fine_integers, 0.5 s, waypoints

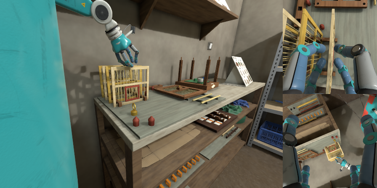R 368 -203 295, -15 62 -77, -39 68 62, 126, tips 0 -73 123, 72 0 123, 0 72 123, -72 0 123. L 405 549 212, 60 11 -79, 62 -69 37, 26, tips 0 19 123, 20 0 123, 0 -20 123, -20 0 123. Base. Head 55 16. Camera 131 77 215, 55 79 -28, 82 -57 0
36777,-20290,29530,6761,-28718,-10644,12610,0,-7259,12320,7238,0,12328,0,7241,12326,-7239,0,12327,40549,54922,21205,25924,11538,9491,2557,0,1945,12289,1950,0,12274,0,-1952,12317,-1954,0,12309,0,0,0,9602,2808

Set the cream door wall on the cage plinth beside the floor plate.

36721,-20294,29548,6795,-28774,-10567,12610,0,-7253,12323,7235,0,12329,0,7235,12329,-7235,0,12329,40399,54915,19244,26021,11530,9445,2369,0,1743,12291,1765,0,12280,0,-1696,12319,-1699,0,12311,-44,1,0,9600,2807
